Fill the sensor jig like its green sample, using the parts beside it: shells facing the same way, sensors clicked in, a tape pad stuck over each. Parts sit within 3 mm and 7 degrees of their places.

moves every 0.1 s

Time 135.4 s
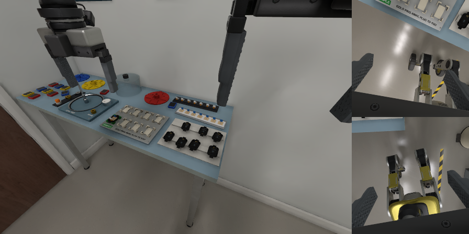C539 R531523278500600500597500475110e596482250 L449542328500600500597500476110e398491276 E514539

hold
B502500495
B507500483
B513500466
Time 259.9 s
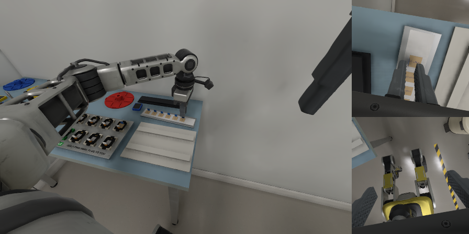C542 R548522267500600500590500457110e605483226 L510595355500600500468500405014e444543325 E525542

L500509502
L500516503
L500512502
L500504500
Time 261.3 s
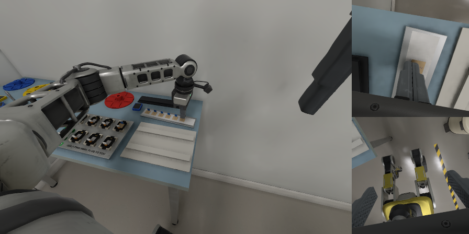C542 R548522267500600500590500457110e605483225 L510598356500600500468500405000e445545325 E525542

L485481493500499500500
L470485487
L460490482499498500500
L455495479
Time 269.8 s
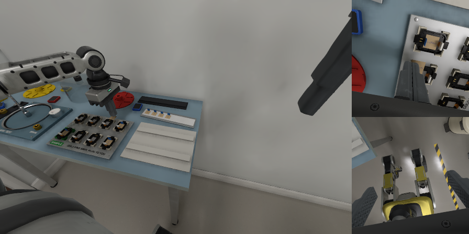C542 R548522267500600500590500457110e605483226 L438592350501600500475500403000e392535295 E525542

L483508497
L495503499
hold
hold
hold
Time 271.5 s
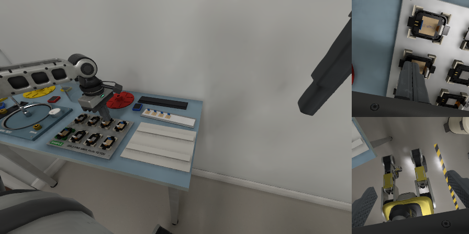C542 R548522267500600500590500457110e605483226 L433596348500600500475500403000e389534291 E525542

L500505500500500501514
hold
hold
hold
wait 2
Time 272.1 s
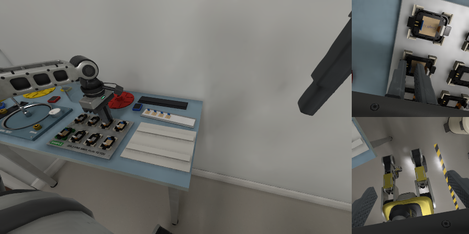C542 R548522267500600500590500457110e605483226 L433597348500600500475500403014e389534292 E525542

L500491500
L503484501
L517485503
L533490506500501500500
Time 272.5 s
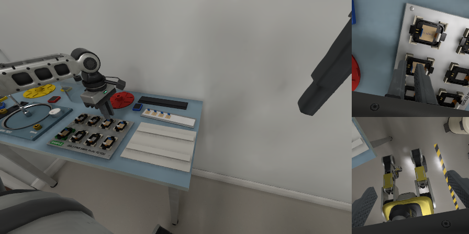C542 R548522267500600500590500457110e605483226 L438591349500600500475500403014e391535293 E525542

L544495509500502500500e521506529
L549499510
L551500511500502500500
L552501510
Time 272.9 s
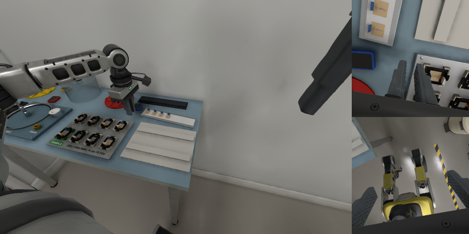C542 R548522267500600500590500457110e605483226 L457591353500600500472500404014e402538307 E525542

L552500510500502500500
L552500510
L552502511500502499500
L550504511
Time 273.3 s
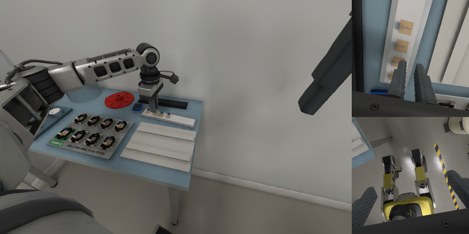C542 R548522267500600500590500457110e605483226 L483591358500600499470499405014e420541319 E525542

L542509508501501500500
L532512506501501500500
L517509503
L505503501
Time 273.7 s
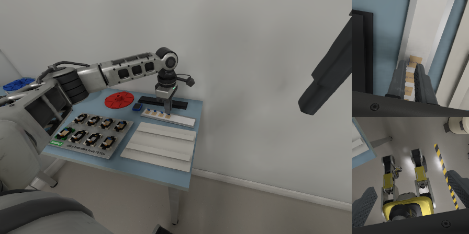C542 R548522267500600500590500457110e605483225 L494595360500600500469500405014e433544323 E525542

hold
hold
L500508502500501500500
L500515503
L500512501
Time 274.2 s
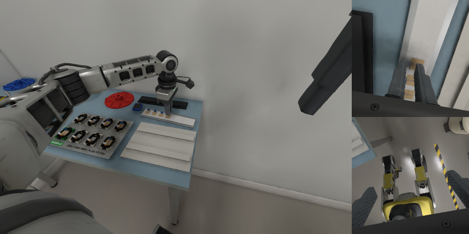C542 R548522267500600500590500457110e605483226 L495598361500600500468500405014e433545323 E525542

L500504500
hold
L500500500500500499486
hold
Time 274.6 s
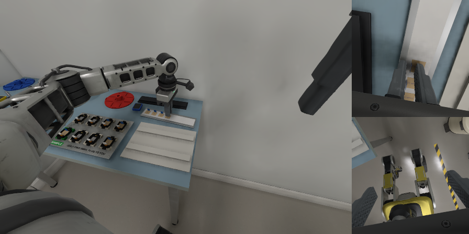C542 R548522267500600500590500457110e605483226 L494599361500600500468500405003e433546323 E525542

L500500500500500500500
hold
L500500500
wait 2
L500491500
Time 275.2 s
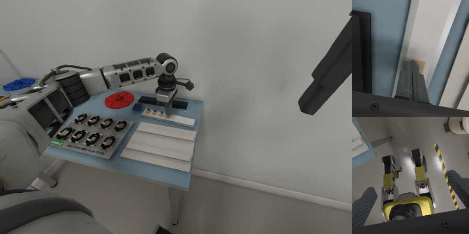C542 R548522267500600500590500457110e605483226 L494599361500600500468500405000e433546323 E525542

L497482499
L485481493e482488496
L470485486500499500500
L460490481500498500500
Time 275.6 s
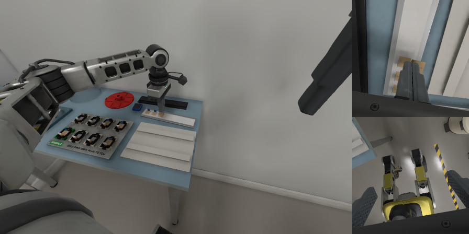C542 R548522267500600500590500457110e605483226 L486591357500600501469501405000e426542321 E525542

L456495478
L454498477499498500500
L453500477
L453500477500499500500
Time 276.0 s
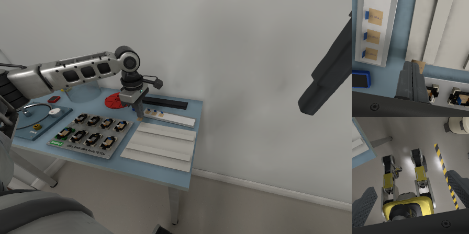C542 R548522267500600500590500457110e605483226 L465591347501600500471501404000e406540310 E525542

L454500478500498501500
L454500478
L454500478499499500500
L453500477499498500500
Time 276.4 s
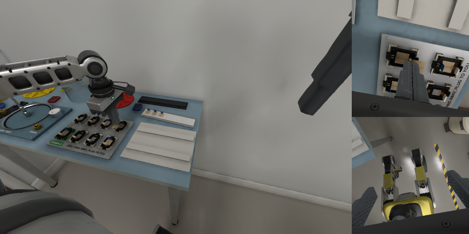C542 R548522267500600500590500457110e605483226 L444591337500600500474500404000e390534293 E525542

L454501478
L462506481500499500500
L471510486500499500500
L484508492
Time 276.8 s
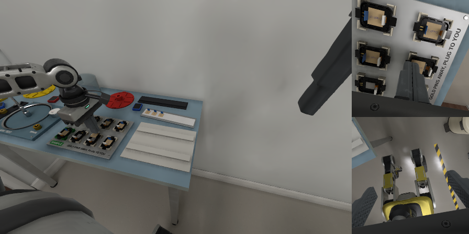C542 R548522267500600500590500457110e605483226 L430593330500600500475501403000e382528277 E525542

L495503498
hold
hold
L499503497
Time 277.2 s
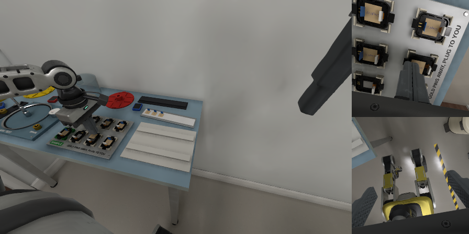C542 R548522267500600500590500457110e605483226 L429594329500600500475500403000e382527276 E525542

L498507495
L498509496
L500509499
L500504500
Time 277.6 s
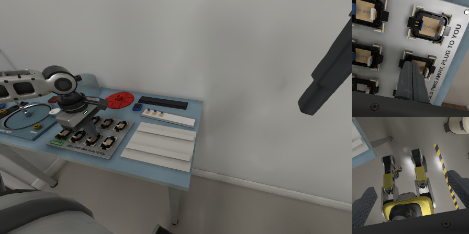C542 R548522267500600500590500457110e605483226 L428597328500600501475500403000e382527275 E525542

L500500500
L500498500
L500497500
L500497500
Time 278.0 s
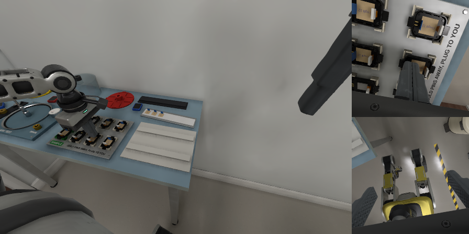C542 R548522267500600500590500457110e605483226 L428596328500600500475500403000e382527275 E525542

hold
hold
L500502501
L500504500500500500514
L500504500
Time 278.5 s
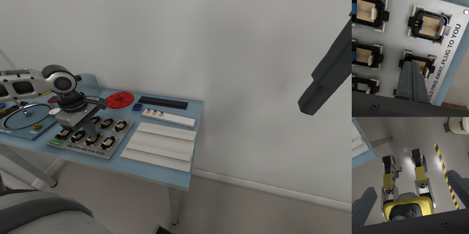C542 R548522267500600500590500457110e605483226 L428596328500600500475500403004e382527275 E525542

hold
hold
hold
hold
L501491500e498504497
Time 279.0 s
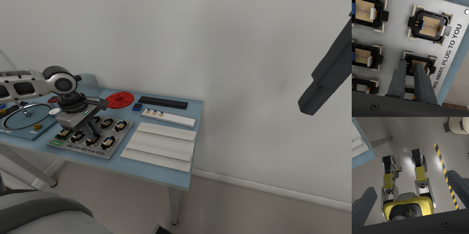C542 R548522267500600500590500457110e605483226 L428596328500600500475500403014e382527275 E525542

L503483501
L513485508
L526491516499501500500
L535496522
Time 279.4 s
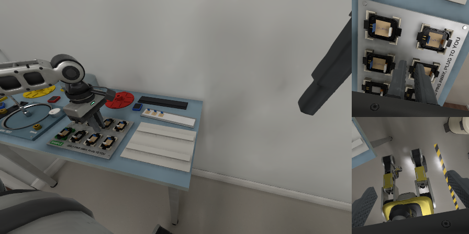C542 R548522267500600500590500457110e605483226 L436591333500600499475499403014e384530281 E525542

L540499524500501500500
L542500525501502500500
L542500525
L541500525500501500500
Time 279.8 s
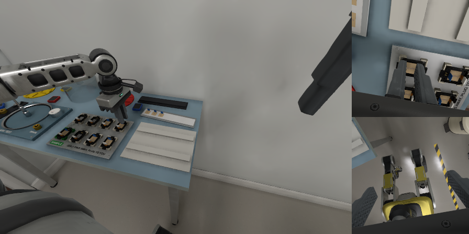C542 R548522267500600500590500457110e605483226 L454591344500600500473500404014e395536299 E525542

L541500525500502500500
L541500525
L541500525501502500500
L542502525e539503526
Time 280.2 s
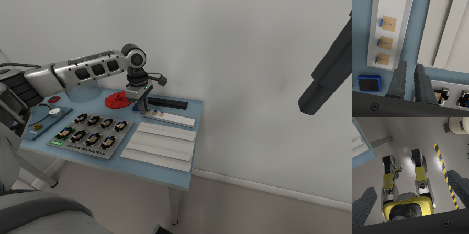C542 R548522267500600500590500457110e605483226 L473591355500600500470500405014e411541313 E525542

L540505524500501500500
L534508521500501500500
L526512516
L514509509501501499500
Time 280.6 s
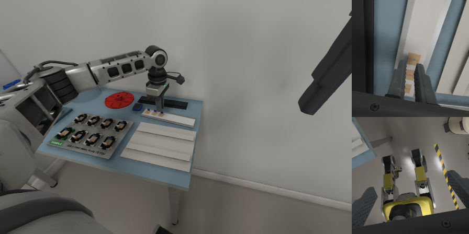C542 R548522267500600500590500457110e605483225 L486595363500600499469499405014e427543321 E525542

hold
hold
hold
L500508501
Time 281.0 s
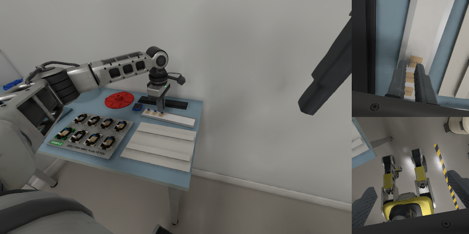C542 R548522267500600500590500457110e605483226 L487595363500600500468500405014e428543322 E525542

L500515502
L499512501500500501500
hold
L500501500
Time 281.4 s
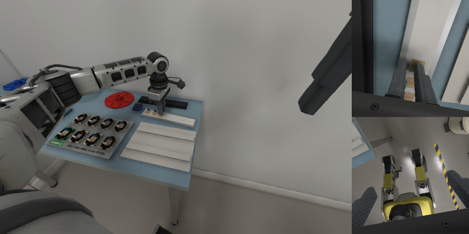C542 R548522267500600500590500457110e605483226 L487599364500600500468500405014e428545322 E525542

L500500500500500500486
L500500500
hold
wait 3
L500490500
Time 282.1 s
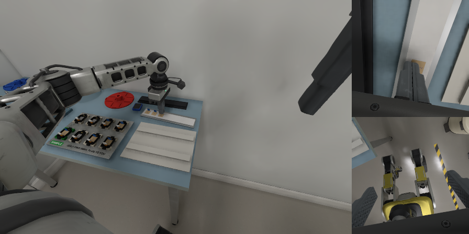C542 R548522267500600500590500457110e605483226 L487599364500600500468500405000e428545321 E525542

L498482499
L485481498
L469485496500499500500
L459490494500498499500
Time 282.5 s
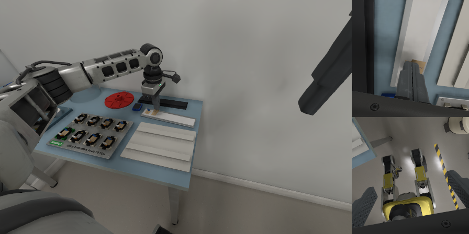C542 R548522267500600500590500457110e605483226 L480592363500600500469500405000e422542320 E525542

L454495492500498500500
L452498492
L452500493499499500500
L452500493499498500500
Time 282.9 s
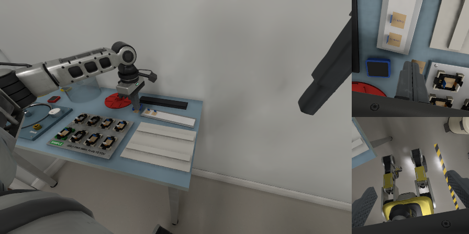C542 R548522267500600500590500457110e605483226 L459590360500600500471500404000e406540310 E525542

L452500493500498500500
L452500492500498500500
L451500492
L452500493500499500500
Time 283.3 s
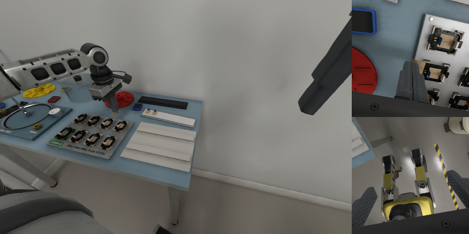C542 R548522267500600500590500457110e605483226 L437590356500600500474500404000e394536298 E525542

L454501493500498500500
L460506494
L470511495
L483508498500499501500
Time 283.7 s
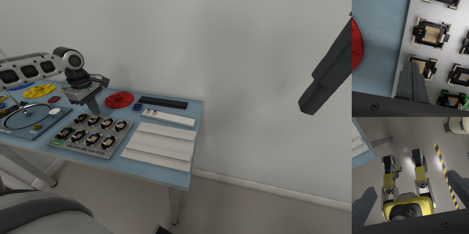C542 R548522267500600500590500457110e605483226 L420593354500600500475500403000e388533289 E525542

hold
L500500500
hold
L500501499
L500504497
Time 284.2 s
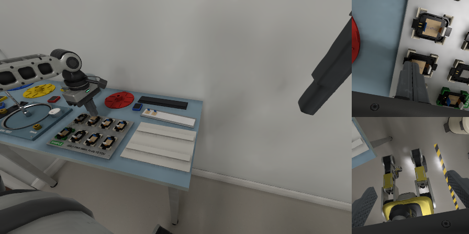C542 R548522267500600500590500457110e605483226 L419594353500600500476500403000e388533289 E525542

L499507495
L499509496
L499509499
L500504500
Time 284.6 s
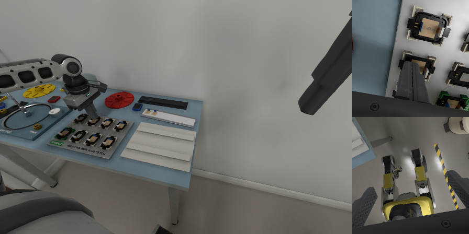C542 R548522267500600500590500457110e605483226 L418597352500600500476500403000e387532288 E525542

L500500500
L500498500
L500497500
L500497500
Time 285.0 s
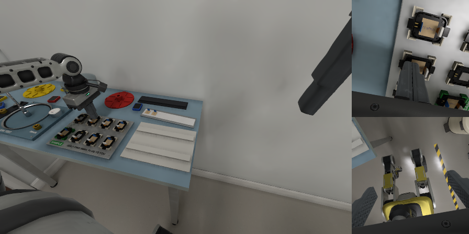C542 R548522267500600500590500457110e605483226 L418596352500600500476500403000e387532288 E525542

hold
hold
L500502500
L500504500499500499514
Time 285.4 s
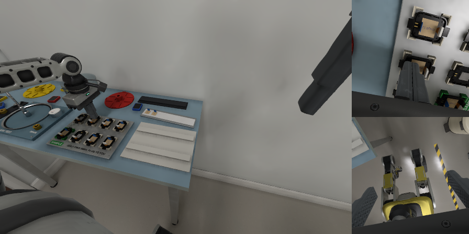C542 R548522267500600500590500457110e605483226 L418596352500600500476500403000e387532288 E525542

L500504500
hold
hold
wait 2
L500491500
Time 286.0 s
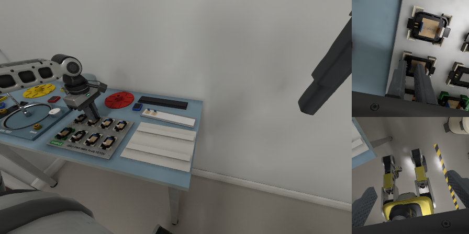C542 R548522267500600500590500457110e605483226 L418597352500600499476499403014e387533288 E525542

L503483501
L516484504500501500500
L532490508500502500500
L544496510
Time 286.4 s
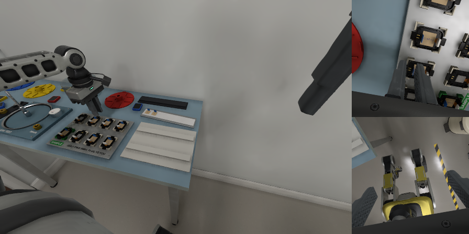C542 R548522267500600500590500457110e605483226 L423591353501600499475500403014e389534292 E525542

L549499511500502500500e520509529
L551500512500502500500e524507530
L551500512501502500500e527507530
L551501511500502500500
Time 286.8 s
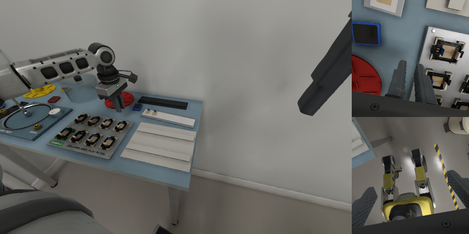C542 R548522267500600500590500457110e605483226 L448591359500600500472500404014e400538305 E525542

L551500512500502500500
L551502512500502500500
L549504511500502500500
L541509510
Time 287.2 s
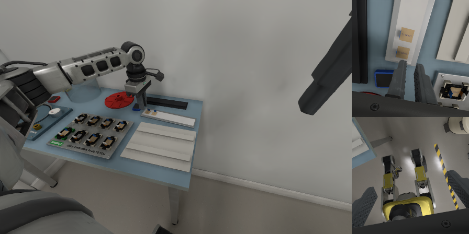C542 R548522267500600500590500457110e605483226 L470591364500600499469499405014e416541317 E525542

L532512507501501500500
L518509504
hold
hold
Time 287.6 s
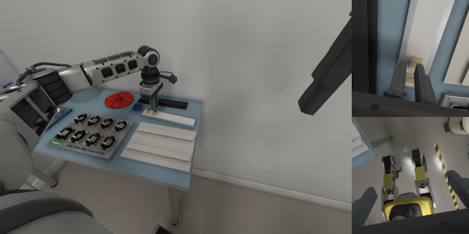C542 R548522267500600500590500457110e605483226 L479595366500600500468500405014e424543320 E525542

hold
hold
hold
L500508501
L500515502
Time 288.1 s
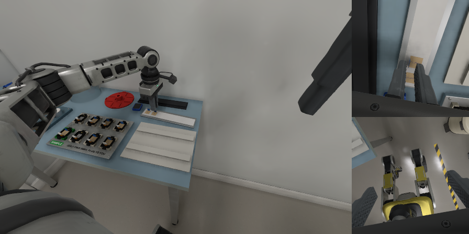C542 R548522267500600500590500457110e605483226 L479596366500600500468500405014e423544320 E525542

L500512501
L500504500
L500501500
L500500500500500500486
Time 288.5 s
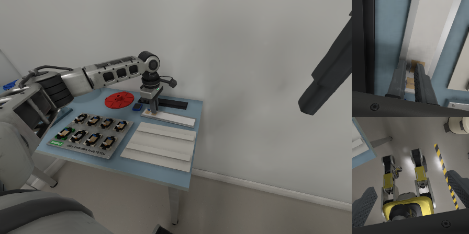C542 R548522267500600500590500457110e605483226 L479599366500600500468500405014e424545320 E525542

L500500500
hold
hold
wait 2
L500491500
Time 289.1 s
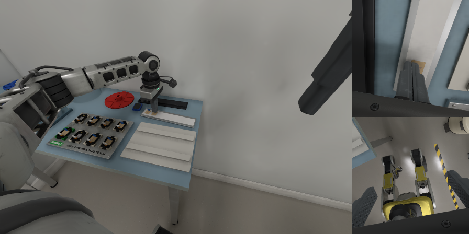C542 R548522267500600500590500457110e605483226 L479599366500600500468500405000e424545320 E525542

L497482499
L485480493e485489495
L471485485499499500500e470489486
L461491479
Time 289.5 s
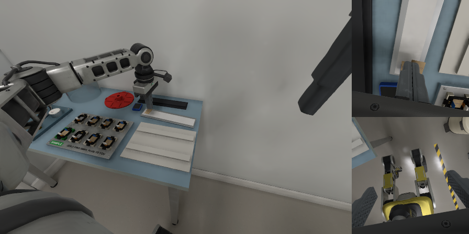C542 R548522267500600500590500457110e605483226 L472592363500600500469500405000e417541317 E525542

L456495477500499500500
L454498477500498500500
L454499477
L454500476499498500500
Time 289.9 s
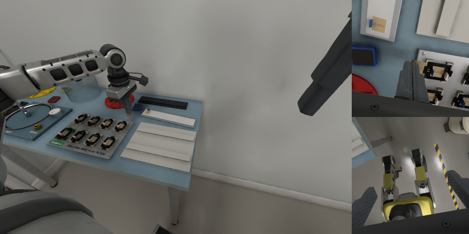C542 R548522267500600500590500457110e605483226 L452591353500600500471500404000e399538304 E525542

L454500476
L454500476500499500500
L454500477500498500500
L454500477
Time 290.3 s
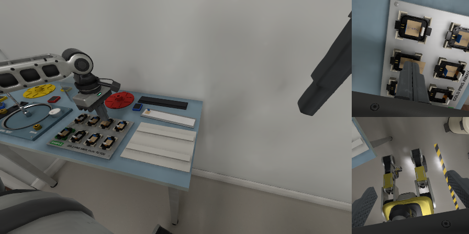C542 R548522267500600500590500457110e605483226 L432591342500600500474500404000e386532286 E525542

L455501477499499500500
L462506480500499500500e488490465
L471510485500499500500
L484508492
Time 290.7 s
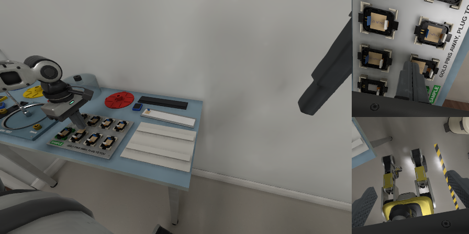C542 R548522267500600500590500457110e605483226 L415593334501600500475500403000e381526271 E525542

hold
hold
hold
L499503498500499501500
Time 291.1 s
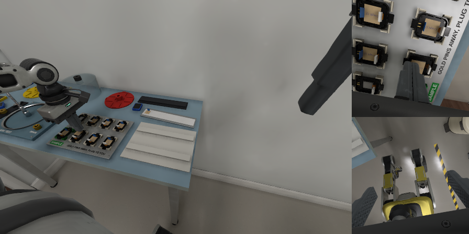C542 R548522267500600500590500457110e605483226 L414594333500600500475500403000e381526270 E525542

L498507496
L499510496
L500509498
L500503500
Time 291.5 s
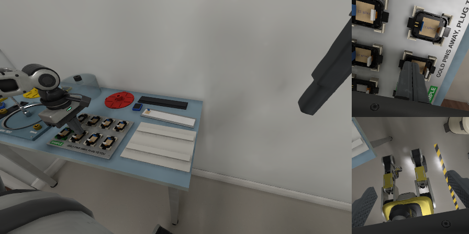C542 R548522267500600500590500457110e605483226 L413597332500600500476500403000e380526270 E525542

L500500500
L500498500
L500497500
L500497501
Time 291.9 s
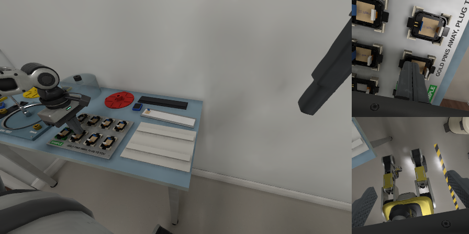C542 R548522267500600500590500457110e605483226 L413596332500600500476500403000e380525270 E525542

hold
hold
hold
L500502500
L500504500500500500514
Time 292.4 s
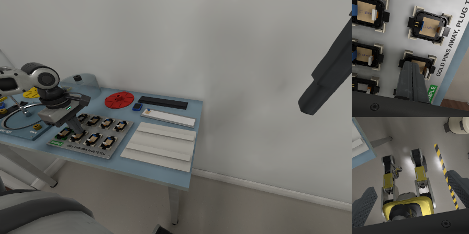C542 R548522267500600500590500457110e605483226 L413596332500600500476500403000e380525270 E525542

hold
L500502500
hold
L500500500
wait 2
